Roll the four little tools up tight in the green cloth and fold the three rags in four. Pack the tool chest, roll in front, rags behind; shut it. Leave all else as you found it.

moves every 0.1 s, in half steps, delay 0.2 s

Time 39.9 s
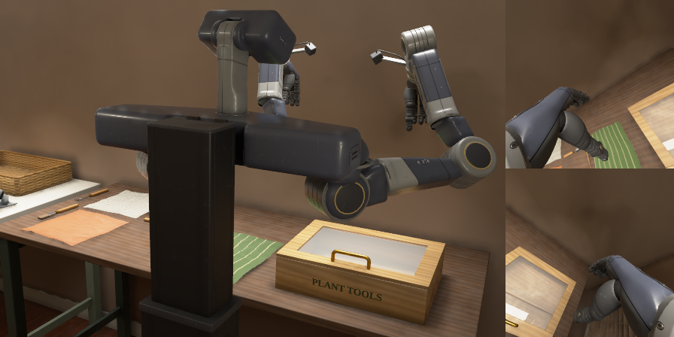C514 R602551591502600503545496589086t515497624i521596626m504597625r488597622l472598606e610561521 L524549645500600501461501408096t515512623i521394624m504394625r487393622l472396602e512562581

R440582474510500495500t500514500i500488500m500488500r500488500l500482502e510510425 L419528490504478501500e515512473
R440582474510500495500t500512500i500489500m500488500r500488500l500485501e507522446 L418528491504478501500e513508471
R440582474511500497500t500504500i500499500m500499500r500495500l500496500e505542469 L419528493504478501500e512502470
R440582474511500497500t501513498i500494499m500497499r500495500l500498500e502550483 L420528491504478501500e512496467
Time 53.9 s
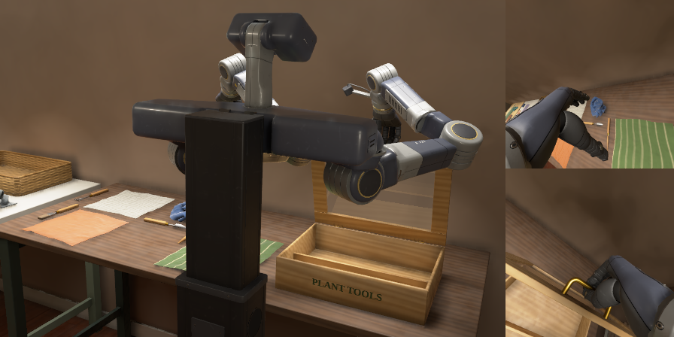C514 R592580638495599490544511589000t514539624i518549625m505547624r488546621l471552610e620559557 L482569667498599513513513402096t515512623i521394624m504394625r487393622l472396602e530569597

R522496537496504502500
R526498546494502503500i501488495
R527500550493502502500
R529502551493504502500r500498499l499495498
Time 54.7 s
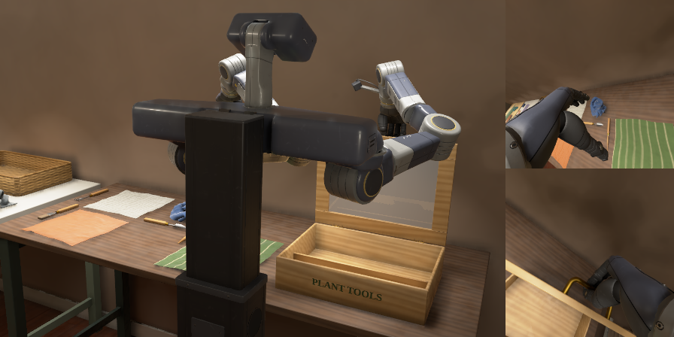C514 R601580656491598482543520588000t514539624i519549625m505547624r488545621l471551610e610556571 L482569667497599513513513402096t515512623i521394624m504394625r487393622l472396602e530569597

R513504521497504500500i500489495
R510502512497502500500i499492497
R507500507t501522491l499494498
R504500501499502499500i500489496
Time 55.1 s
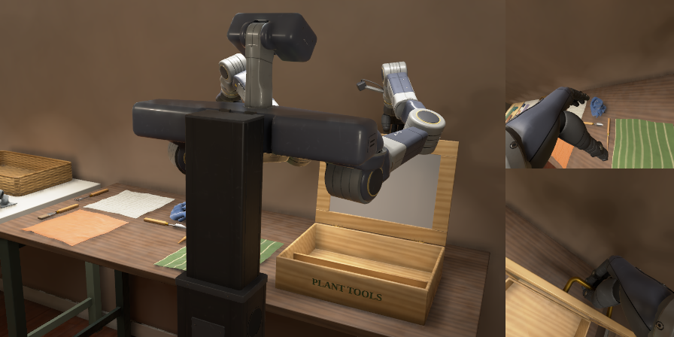C514 R605581663489597479543524587000t514540624i521548625m505547624r488545620l472552610e604554578 L482569667497599513513513402096t515512623i521394624m504394625r487393622l472396602e530569597

Ri499490496
Rm500497498
Ri498491496l499495498
Rt500517494i498494498m500497499l500497499
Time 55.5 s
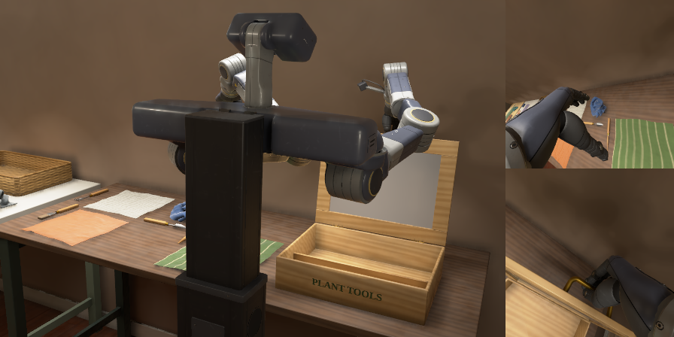C514 R606582665488597477542526587000t515540624i522549625m505547624r488545620l472551610e601554580 L482569667498599513513513402096t515512623i521394624m504394625r487393622l472396602e530569597

R501498499t500506498i500498499m500499500l500499500
R504498501t500499500i501501500m500501500r500501500l500501500
R503500503t500498500i501501501m500502500r500502500l500502500
R501500501499502499500t500497500i500503501m500504500r500504500l500502500
R500500503t500496499i500504500m500505500l499504499
R499500501499500501500t500487500i500512499m500511500r499519502l497516500
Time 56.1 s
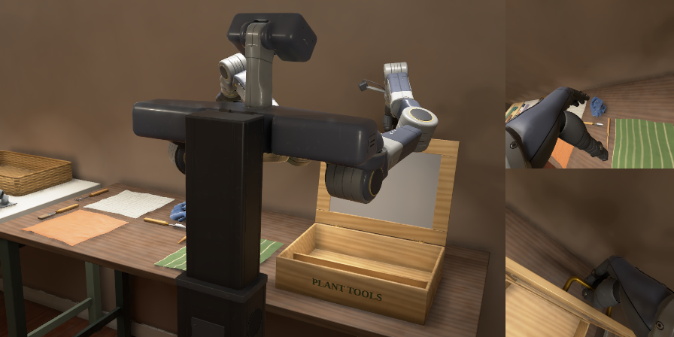C514 R606582665488597477543526587000t515539624i523550625m505547624r488545620l473553610e600554581 L482569667498599513513513402096t515512623i521394624m504394625r487393622l472396602e530569597

R499500501t500489500i500514498m500512501r500517501l500513499
R500500503t500492501i499515500m499511502r500512500l500508499
R500500503t500496501i499506500r500504500l502501499
R499500501497500500500t500499500r500501500
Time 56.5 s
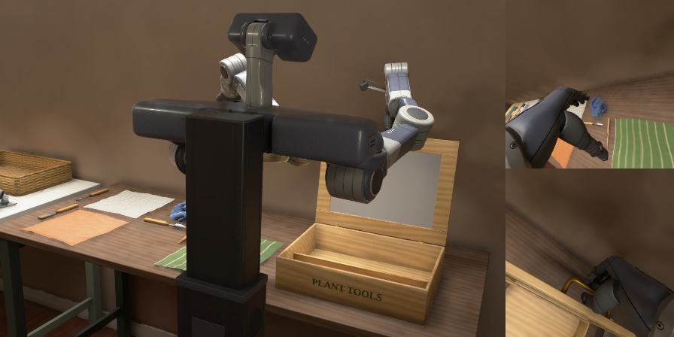C514 R607582666488596476543527586016t515528624i522559625m505558624r487561622l471566610e598553582 L482569667497599513513513402096t515512623i521394624m504394625r487393622l472396602e530569597

R499500501m500501500
R499500501m500501500
Ri500499500
hold
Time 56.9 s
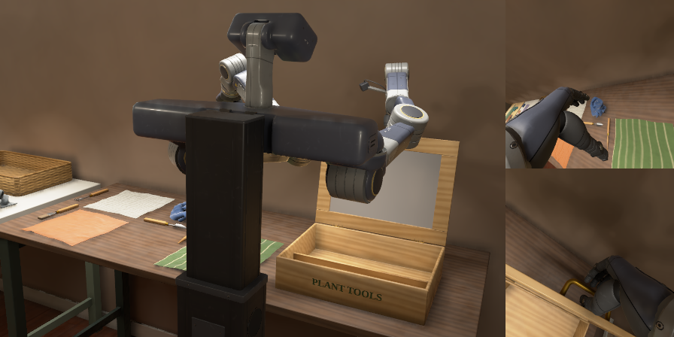C514 R608582668487596475543528586024t515526624i521565626m504564625r487565621l473567609e595552584 L482569667497599513513513402096t515512623i521394624m504394625r487393622l472396602e530569597

Rt500500501
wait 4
R498500496
hold
Rt500500499
hold
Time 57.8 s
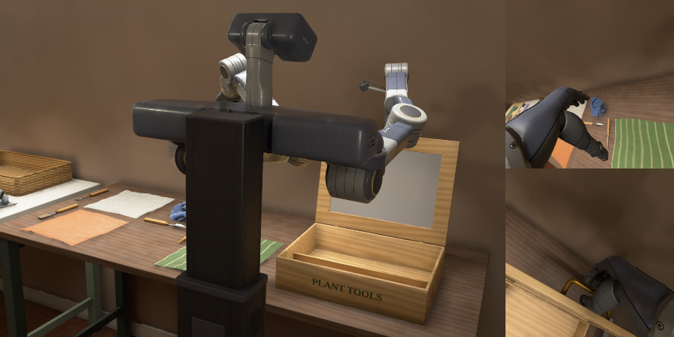C514 R608583668488596475543528586024t515526625i521565625m504565625r487565621l473567609e595552585 L482569667498599513513513402096t515512623i521394624m504394625r487393622l472396602e530569597

hold
R497482494504500498500
R497464494510500495500t500499500
R497450492517500491500
R494444489521500489500
R491442480525498491500
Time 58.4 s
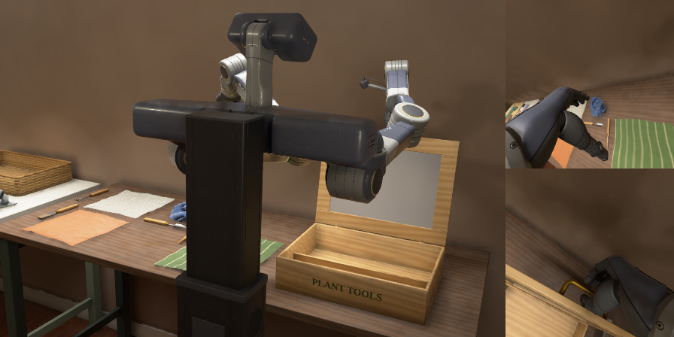C514 R608579668489597478544525586023t515527624i521565625m504565625r487565621l473567609e596551583 L482569667497599513513513402096t515512623i521394624m504394625r487393622l472396602e530569597

R485444472527494489500t500500501e551492449
R479452461524490489500t500501501e549494445
R474460454520486491500t500503500e543498445
R467474447515478495500
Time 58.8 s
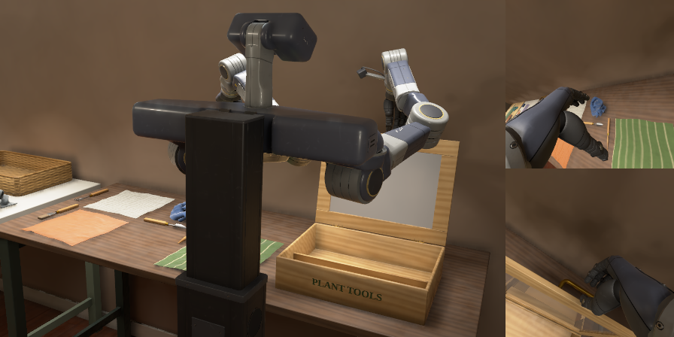C514 R606567665498600496543505590024t515526624i521565625m504565625r487565621l473567609e606550574 L482569667498599513513513402096t515512623i521394624m504394625r487393622l472396602e530569597

R463486440507472498500
R460494438503468500500
R460498438501468499500
R460508438500468500500
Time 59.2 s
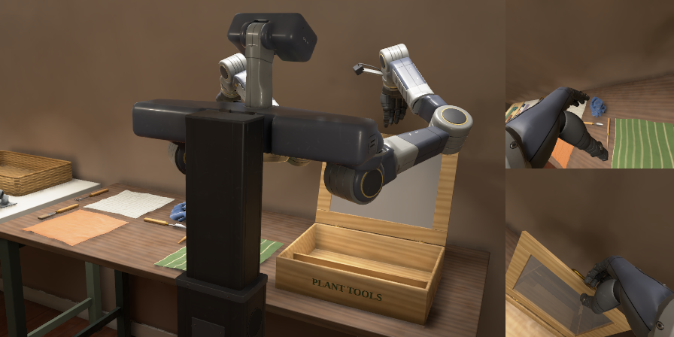C514 R600561654502600507529492595021t515529624i521565625m504565625r487565621l473567609e615551562 L482569666498599513513513402096t515512623i521394624m504394625r487393622l472396602e530569597

R457518438496470502500e520526470
R456526439494470500500e518526473
R454532441493470499500e513530480
R454536441492468500500e512534481
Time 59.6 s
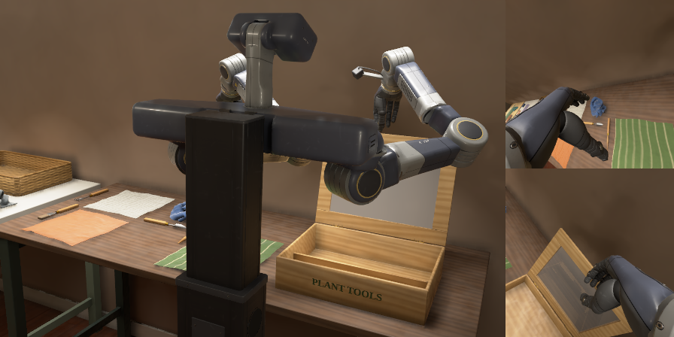C514 R592563641501600508506492599021t515529624i521565625m504565625r487565621l473567609e621557553 L482569666497599513513513402096t515512623i521394624m504394625r487393622l472396602e530569597

R456534442493470502500e511536483
R460530446494474500500e508530486
R465528453494476500500e505524489
R472520466496482499500
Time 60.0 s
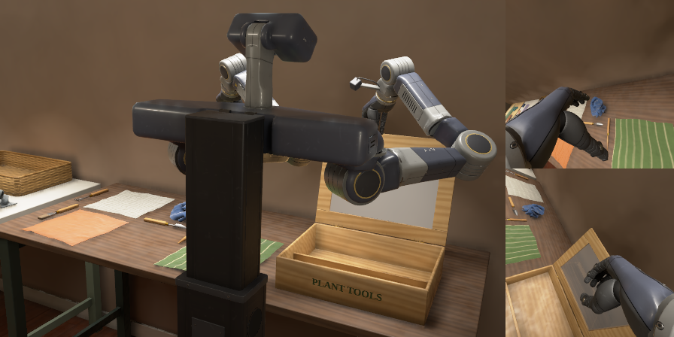C514 R583570630500600504486496599021t515529624i521565625m504565625r487565621l473567609e624564548 L482569666497599513513513402096t515512623i521394624m504394625r487393622l472396602e530569597

R479512475497488500500
R488506486
hold
hold
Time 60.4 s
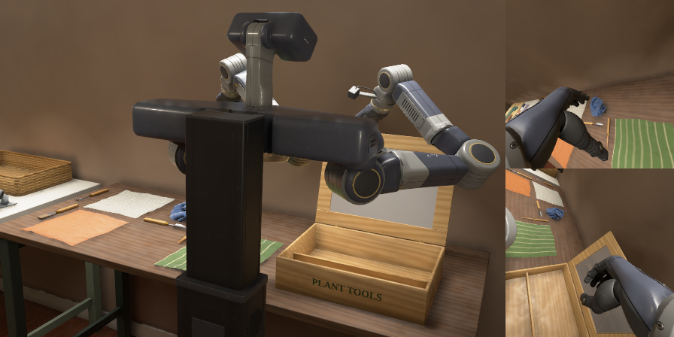C514 R576575621500600501470499595021t515529624i521565625m504565625r487565621l473567609e625568546 L482569666497599513513513402096t515512623i521394624m504394625r487393622l472396602e530569597

hold
hold
R497498500
R496498502
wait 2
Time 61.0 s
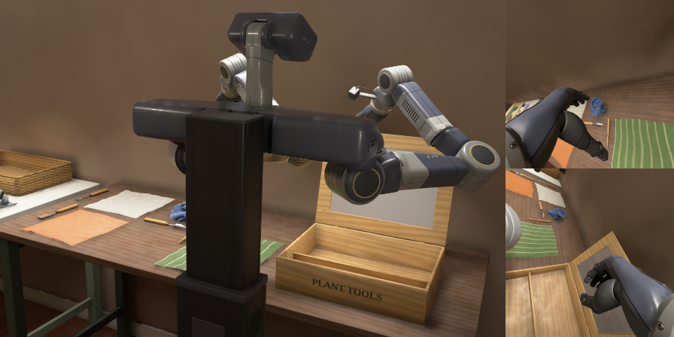C514 R576576620500600500469500595021t515529624i521565625m504565625r487565621l473567609e625569546 L482569666497599513513513402096t515512623i521394624m504394625r487393622l472396602e530569597

hold
B500501500
B499505500
B499512500
B498518500
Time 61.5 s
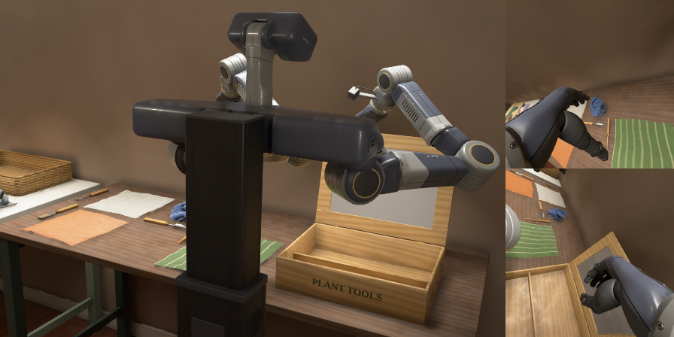C514 R576576621499600500469500595021t515529624i521565625m504565625r487565621l473567609e625568546 L482569666497599513513513402096t515512623i521394624m504394625r487393622l472396602e530569597

B497524500
R492498500499498499500 B496529501
R496498499 B495535501
B495540500
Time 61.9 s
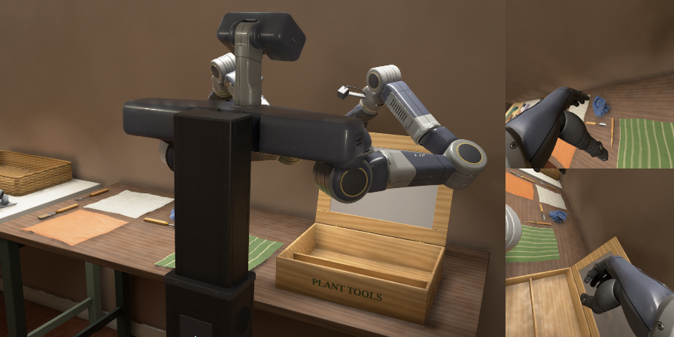C514 R568576624499600500469500595021t515529624i521565625m504565625r487565621l473567609e618568549 L474569670497599513513513402096t515512623i521394624m504394625r487393622l472396602e523569600

B494545500
B494549501
B493554501
B493558501
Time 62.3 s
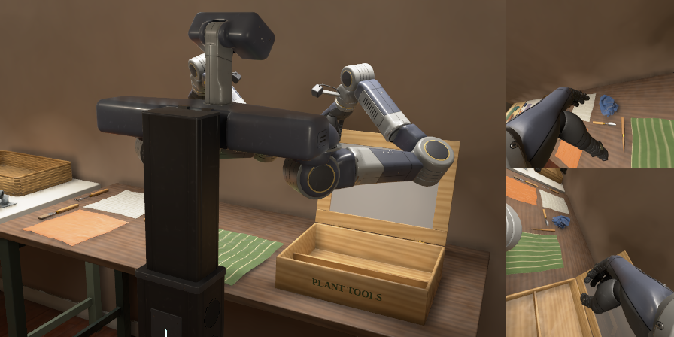C514 R551576630500600500468500595021t515529624i521565625m504565625r487565621l473567609e602568555 L456569675497599513514513402096t515512623i521394624m504394625r487393622l472396602e507569606

B492561500
B491564501
B491567501
B491569501
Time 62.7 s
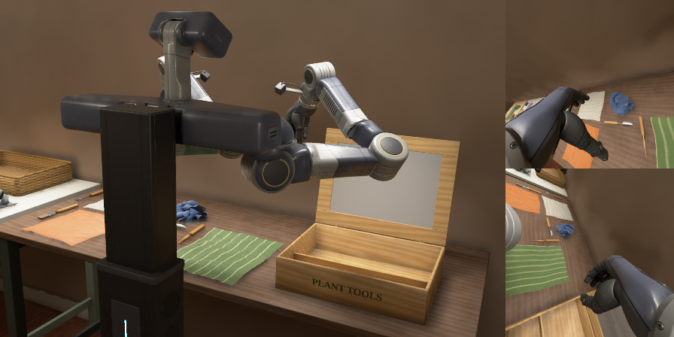C514 R526576639500600500468500595021t515529624i521565625m504565625r487565621l473567609e578568564 L431569684497599513514513402096t515512623i521394624m504394625r487393622l472396602e483569614

B491571500
B491572501
B491572501
B491572501
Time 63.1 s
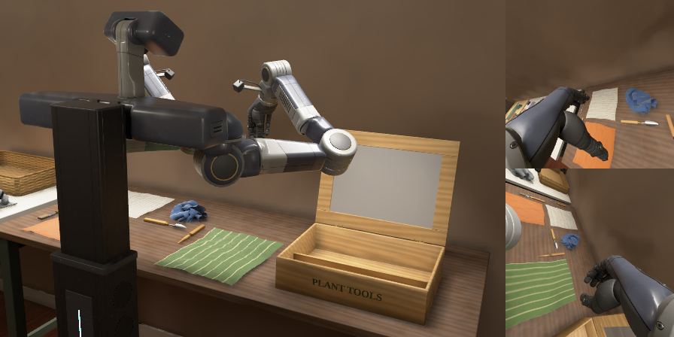C514 R496576649500600500468500595021t515529624i521565625m504565625r487565621l473567609e549568574 L402569694497599513514513402096t515512623i521394624m504394625r487393622l472396602e454569624

B491573501
B491572501
B490570500
B491568500
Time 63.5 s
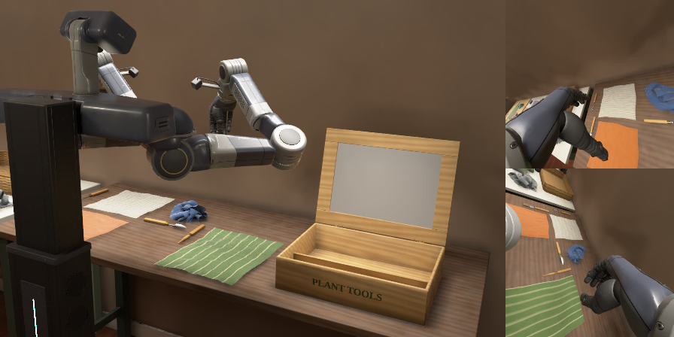C514 R470576658500600500468500595021t515529624i521565625m504565625r487565621l473567609e519568585 L375569703497599513514513402096t515512623i521394624m504394625r487393622l472396602e424569635

B491566501
B492563501
B492560501
B493556501
